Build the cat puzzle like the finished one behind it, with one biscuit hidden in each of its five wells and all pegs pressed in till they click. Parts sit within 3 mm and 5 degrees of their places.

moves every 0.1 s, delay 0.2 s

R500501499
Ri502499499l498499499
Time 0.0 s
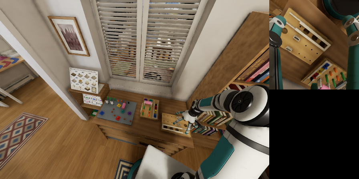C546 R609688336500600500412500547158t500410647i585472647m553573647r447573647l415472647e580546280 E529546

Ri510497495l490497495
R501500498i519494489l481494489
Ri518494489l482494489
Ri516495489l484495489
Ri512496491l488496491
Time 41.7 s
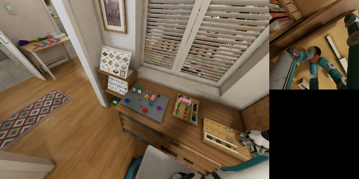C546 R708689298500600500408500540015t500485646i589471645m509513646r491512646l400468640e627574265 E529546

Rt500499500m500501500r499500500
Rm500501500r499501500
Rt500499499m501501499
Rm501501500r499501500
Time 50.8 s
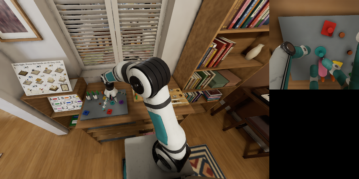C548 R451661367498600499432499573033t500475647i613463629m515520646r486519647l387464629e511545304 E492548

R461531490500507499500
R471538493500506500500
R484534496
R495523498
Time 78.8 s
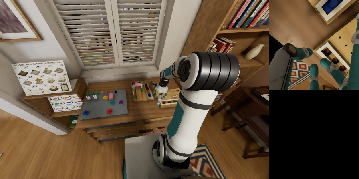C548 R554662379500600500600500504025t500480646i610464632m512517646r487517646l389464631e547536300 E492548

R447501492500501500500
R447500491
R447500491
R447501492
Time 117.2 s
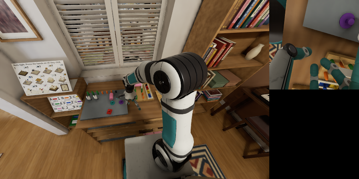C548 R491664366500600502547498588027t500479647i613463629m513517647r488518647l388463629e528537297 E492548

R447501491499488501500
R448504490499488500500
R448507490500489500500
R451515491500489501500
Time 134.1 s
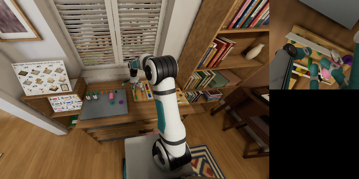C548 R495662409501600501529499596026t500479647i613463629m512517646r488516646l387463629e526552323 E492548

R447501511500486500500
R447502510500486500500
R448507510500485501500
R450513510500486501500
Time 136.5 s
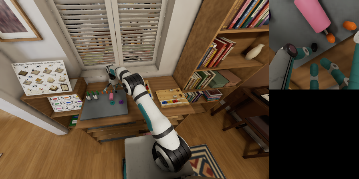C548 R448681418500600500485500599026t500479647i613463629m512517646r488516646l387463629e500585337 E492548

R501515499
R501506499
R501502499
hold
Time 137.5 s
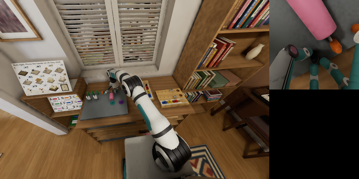C548 R447690418500600500485500599022t500482647i613463629m511516647r489515647l387463629e499590339 E492548

Rt500502500m497495500r504495500
Rt500516490i498501502m492488491r509489491l502501502
Rt500530476i496502504m484478479r516478479l505502504
Rt500539463i493502506m478471468r521472468l506502505
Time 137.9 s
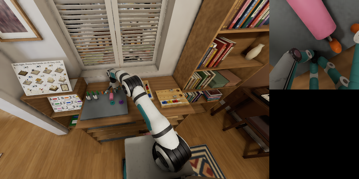C548 R447690418500600501485499599014t500486648i613463629m509512648r491512648l387463629e499590339 E492548

Rt500536466i493502506m479472470r520472471l506502505
Ri494502505l506502505
Rt500534468i494502505l506502505
Rt500534469i494502505l506502504
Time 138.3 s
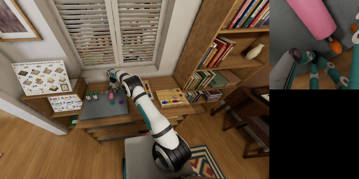C548 R447690418500600500485500599009t500490645i607465634m508511646r492511646l393465634e499590339 E492548

Rl506502504
Rl507502504
R501496499m479472470l507502504
R501488499l507502504
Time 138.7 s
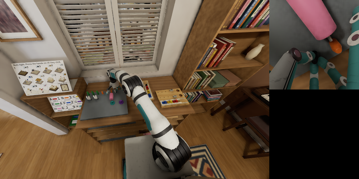C548 R447690418500600500485500599009t500490645i600467640m508511646r492511646l400468639e499590339 E492548

R501476499l506502503
R503465499
R506456498
R512451497
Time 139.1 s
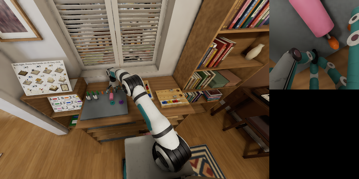C548 R447685418500600501485499599009t500490645i600468640m508511646r492511646l408470644e500587338 E492548

R520450495
R529455493
R538464492
R547475491499501500500
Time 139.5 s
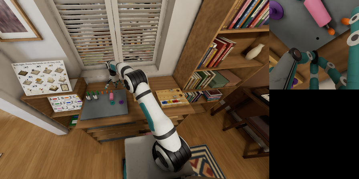C548 R452665417500600501485499599009t500490645i600468640m508511646r492511646l410471644e505575334 E492548

R551485490
R553494489500501499500t500533470m478472470r521471471l501500501
R554501488500501499500
R555505489
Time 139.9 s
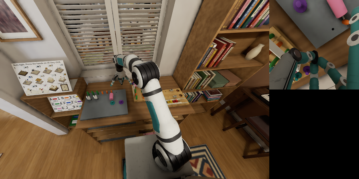C548 R470653414499600500486500599009t500490645i600468640m508511646r492511646l410471644e515560327 E492548

R555507489500501500500
R554508489
R554508489
R554508489500501499500
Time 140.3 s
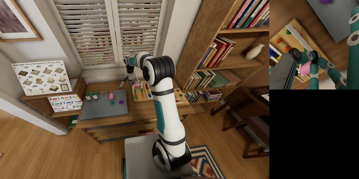C548 R494654410500600501487499599009t500490645i600468640m508511646r492511646l411471645e525551322 E492548

R554508489
R554508489500501500500
R555508489
R555508489
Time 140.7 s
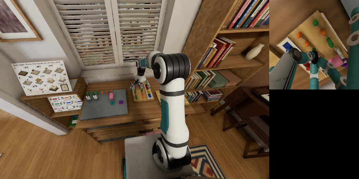C548 R517658406500600501488499599009t500490645i600468640m508511646r492511646l411471645e534547318 E492548

R554508490500501499500
R554508489
R554508489500501500500
R554508489500501500500
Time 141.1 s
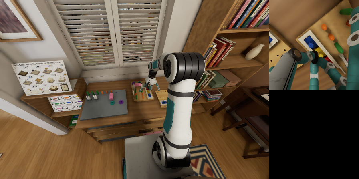C548 R540661402500600501489499599009t500490645i600468640m508511646r492511646l411471645e543544316 E492548

R554508489
R553508489500501499500t500533471m478471469r521471470
R553508489
R554508489
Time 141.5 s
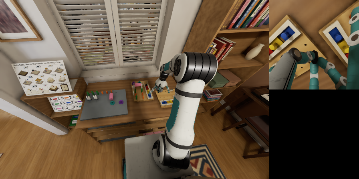C548 R563664398499600501490499600009t500490645i600468640m508511646r492511646l411471645e551544315 E492548

R554508489500501499500
R553508489
R553509489500501500500
R553509489500501500500
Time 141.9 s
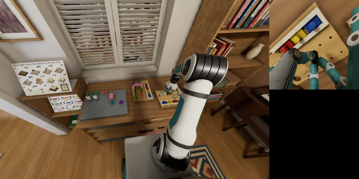C548 R586668394500600501491499600009t500489645i600468640m508511646r492511646l411471645e560546316 E492548

R550513489
R544522491500501499500
R532527493
R516526496
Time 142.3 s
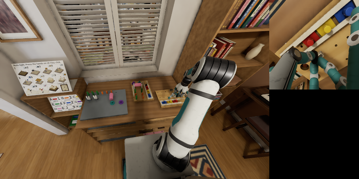C548 R609672390499600501492499600009t500489645i600468640m508511646r492511646l411471645e570550317 E492548

R504518498
R500508499
hold
hold
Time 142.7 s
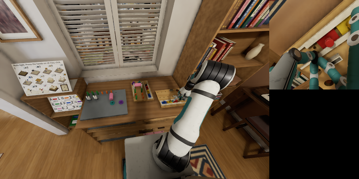C548 R617682388500600500493500600009t500489645i600468640m508511646r492511646l411471645e576556321 E492548

hold
hold
R498501499
Rt500532472m477472469r522471469
hold
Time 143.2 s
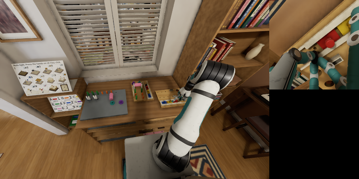C548 R617682388500600500493500600009t500489645i600468640m508511646r492511646l411471645e576556321 E492548

R499500499
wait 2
R500506500502500501500
R500511500503500501500
R500513499502500501500
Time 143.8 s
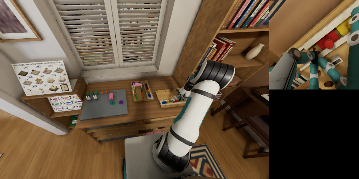C548 R617682388500600500493500600009t500489645i600468640m507511646r492511646l411471645e576556321 E492548

R500512499
R500508499
hold
hold
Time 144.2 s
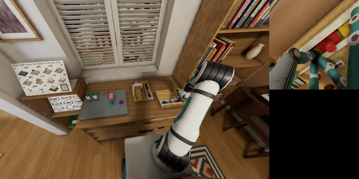C548 R617687388498600503493497600009t500489645i600468640m507511646r492511646l411471645e578558322 E492548

R499503500
R500507500
R500510499
R499513499
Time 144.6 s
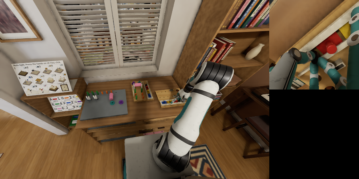C548 R617688388498600503493497600009t500489645i600468640m507511646r492511646l411471645e578558323 E492548

R499516499t500535467m480472471r520472471
R499518500
R499518500
R499518500
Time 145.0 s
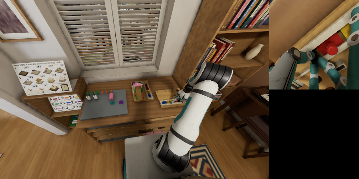C548 R617689389499600504493496600009t500489645i600468640m507511646r492510646l411471645e579559324 E492548

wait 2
R499512500
R499507500
R499502500
R499498500
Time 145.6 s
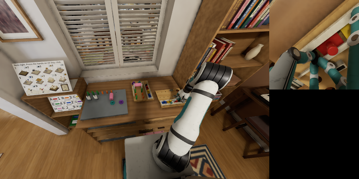C548 R618689389499600504493496600009t500489644i600468640m508511645r492510645l411471645e579559324 E492548

R500497500
hold
hold
hold
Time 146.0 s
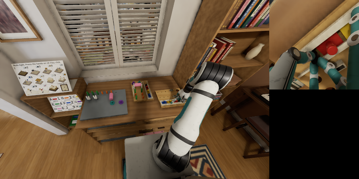C548 R617689388498600503493497600009t500489644i600468640m508511645r492510645l411471645e578558323 E492548

R499500499
R499502499t500528479m484478481r516478481
R499502499t500510494m494492495r506492495
Rt500500499m500501500r500500499
Rt500500499r500500499
Rt500500499m500500499r500500499
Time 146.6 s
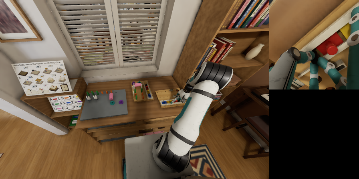C548 R617689388499600503493497600011t500488645i600468640m508511646r492511646l411471645e578558323 E492548

Rt500500499m500500499r500500499
Rt500498500m502502500r499502500
Rt500498500m502502500r499502500
Rt500498500m502502500r499502500
Rm501501500r499502500
Rt500500499r500501500
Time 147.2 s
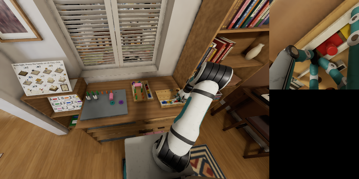C548 R617689388498600503493497600017t500485645i600468640m510514646r490513645l411471645e578559323 E492548

Rt500499500i504499497r500501500l493498496
Rt500498502i507498494m501501501r499501501l487496492
Rt500497502i507498494l485495491
Rt500497502i509497493m501502501r499501501l485495490
R500499499t500497501
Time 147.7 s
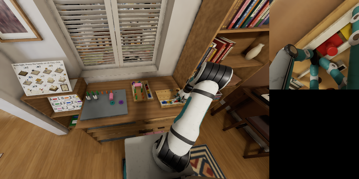C548 R617689388498600503493497600020t500483645i602467638m511515646r489515645l405469642e578559323 E492548

R500493499t500497501l495498495
R499484499l498499498
R495472499500501500500i501499499l497499497
R489464499500502500500i501499499l497500498
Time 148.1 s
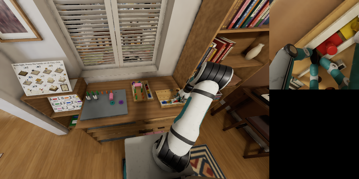C548 R617688388498600503493497600024t500480646i611464631m512516647r488516646l391464632e578558323 E492548

R475463499500505500500l496499496
R461468498500508500500t500499500i501500499m501501500r499502500l496499496
R452476498500509500500
R449482498499510501500r499501500
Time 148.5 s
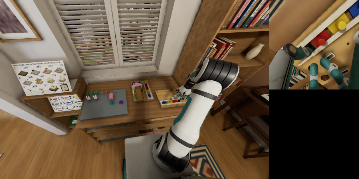C548 R612674388499600503497497600025t500480646i612463630m512516647r488516646l390464632e572550317 E492548

R447488498499511501500
R446492498499511501500
R445495498500511501500
R446496498500511501500i502499498
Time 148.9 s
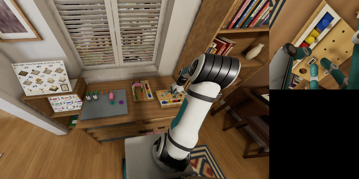C548 R590665387499600503512497599027t500479646i611464631m513517647r487517646l387463629e561543310 E492548

R446498498500511501500
R446499498499510501500
R446499498499510501500i501500499
R446499498500511501500
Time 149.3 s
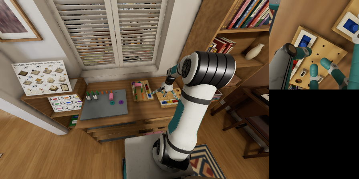C548 R567663387499600503529498596027t500479646i612463630m513517647r487517646l387463629e552539306 E492548

R446500498500511501500
R446499498500511501500
R446499498500511501500
R446499498500511501500
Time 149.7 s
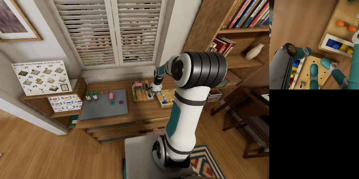C548 R546663386500600502542498591027t500479646i612464630m513517647r487517646l387463629e544538304 E492548

R446500498499511501500
R446500498499511501500
R446499498500511501500
R447499498500511501500
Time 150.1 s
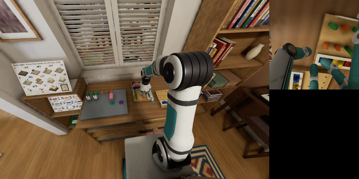C548 R519662385500600501558499582027t500479646i611464631m513517647r487517646l387463629e537539305 E492548

R447499498500511501500
R447499498500511501500
R447500498500511501500
R446500498500511501500
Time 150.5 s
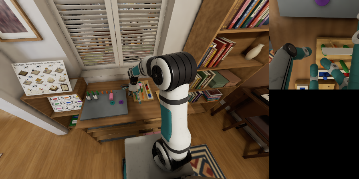C548 R496661384500600501570499571027t500479646i611464631m513517647r487517646l387463629e528541307 E492548

R446502498500511500500
R447504498499511500500
R448508498499511501500
R449512498500511501500
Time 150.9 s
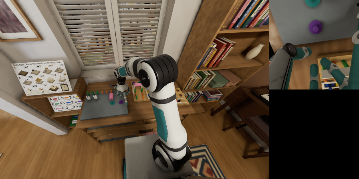C548 R472661383501600501581499558027t500479646i611464631m513517647r487517646l387463629e518545310 E492548

R453521498500509501500
R461528498500508501500
R476528499
R490522499501502501500
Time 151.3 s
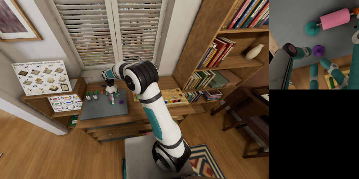C548 R450667382501600500589499545027t500479646i611464631m513517647r487517646l387463629e506554315 E492548

R499512499
hold
hold
hold
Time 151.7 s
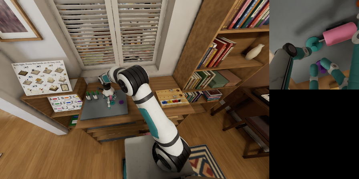C548 R443676382500600500592500540027t500479646i611464631m513517647r487517646l387463629e501560318 E492548

hold
hold
R502500499
R503500499
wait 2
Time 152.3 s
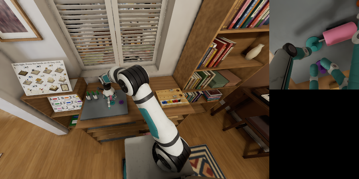C548 R444676382500600500591500540027t500479646i611464631m513517647r487517646l387463629e501560318 E492548

hold
R501506499
R501514499
R501523499
R501527499
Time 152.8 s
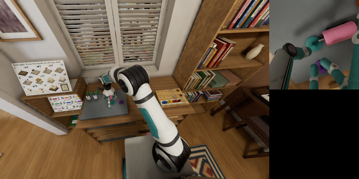C548 R444677382500600500591500540027t500479646i611464631m513517647r487517646l387463629e501560318 E492548

R501523499
R501515499
R501507499
hold
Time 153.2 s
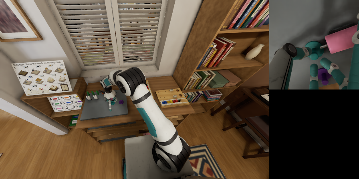C548 R444686382500600500591500540027t500479646i611464631m513517647r487517646l387463629e499564321 E492548

hold
hold
Rt500503500m498497500r502498500
Rt500505500m497496500r503497500
Rm497496500r503496500
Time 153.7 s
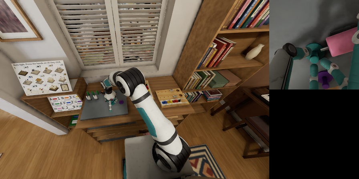C548 R444689382500600500591500540027t500479646i611464631m513517647r487517646l387463629e498565321 E492548

Rt500505500m497496500r503496500
Rt500505500m497496500r503496500
Rt500499500r503496500
Rt500502499m499498499r501499499
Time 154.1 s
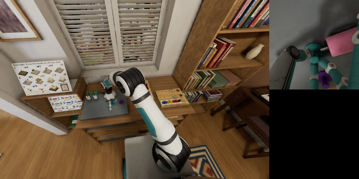C548 R444689382500600500591500540017t500484647i611464631m510513647r491513647l387463629e498565321 E492548

Rt500510494i500500499m495492494r504494495l503501503
Rt500519489i497501502m491488490r508489491l506502505
Rt500522486i495502505m488484488r511485489l506502505
Ri495502504l506502505
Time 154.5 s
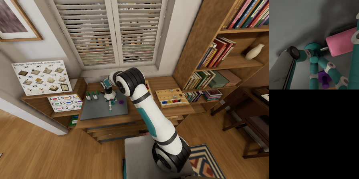C548 R444689382500600500591500540014t500485647i610464632m509512647r492512646l388464630e498565321 E492548

Ri496501503l506502505
Ri496501503l506502505
Ri495502504l506502504
Ri496501503l506502504
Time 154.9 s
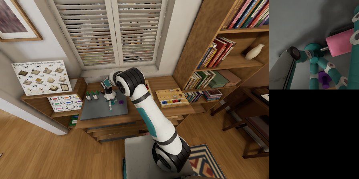C548 R444689382500600500591500540012t500486646i603467638m509512646r492511646l396466636e498565321 E492548

R501498500i499500501l507502504
R501493500l507502504
R502492498l507502504
R504495495
